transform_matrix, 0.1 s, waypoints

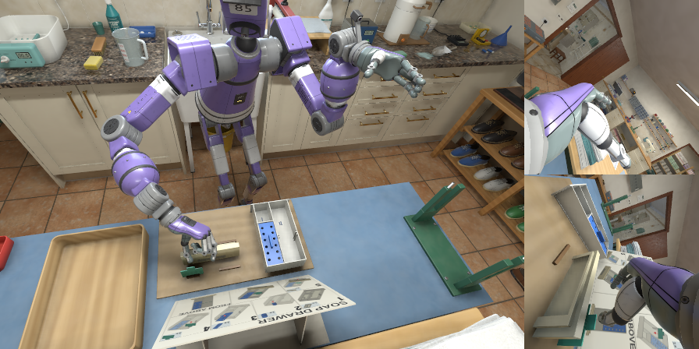R 576 -368 107, 63 -14 -77, 43 88 19, 34, tips 15 13 125, 16 80 126, 6 43 74, -10 41 66. L 563 139 565, 78 -63 3, -63 -78 2, 96, tips 15 12 123, 21 -106 124, 4 -106 125, -13 -107 122. Base. Camera 897 -399 863, -54 35 -77, 46 88 7
right matrix: -0.650 0.431 0.626 0.576 0.448 0.883 -0.143 -0.368 -0.614 0.188 -0.767 0.107; gripper: 0.034; thumb: 0.015 0.013 0.125; index: 0.016 0.080 0.126; middle: 0.006 0.043 0.074; ring: -0.010 0.041 0.066
left matrix: -0.009 -0.630 0.777 0.563 0.032 -0.777 -0.629 0.139 0.999 0.019 0.027 0.565; gripper: 0.096; thumb: 0.015 0.012 0.123; index: 0.021 -0.106 0.124; middle: 0.004 -0.106 0.125; ring: -0.013 -0.107 0.122
base: 0.000 0.000 0.000

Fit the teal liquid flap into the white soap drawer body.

right matrix: -0.645 0.300 0.703 0.573 0.273 0.949 -0.155 -0.395 -0.714 0.092 -0.694 0.105; ring: -0.010 0.041 0.065
left matrix: -0.008 -0.625 0.781 0.562 0.033 -0.780 -0.624 0.139 0.999 0.021 0.027 0.565
base: -0.001 0.000 0.000
